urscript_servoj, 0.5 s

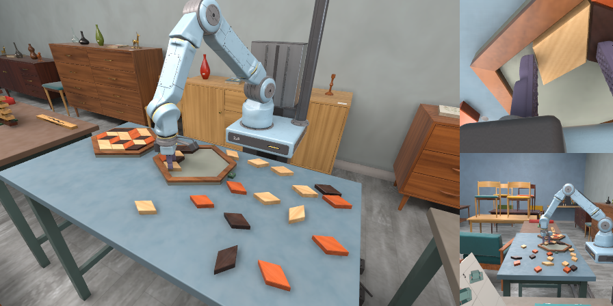R joints 20 44 7 107 -19 35 45, 543 -131 41, 0 0 -100, -87 -50 0, 49. Torso joints 538. Base. Camera 1046 362 469, -78 -40 -49, -47 88 2
servoj([0.3572, 0.7664, 0.1285, 1.8666, -0.3327, 0.6021, 0.7861])
rq_move(83)
set_torso([0.538])
set_base([0.000, 0.000, 0.0000])

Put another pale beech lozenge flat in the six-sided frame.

servoj([0.3501, 0.7521, 0.1322, 1.8585, -0.3364, 0.6292, 0.7759])
rq_move(73)
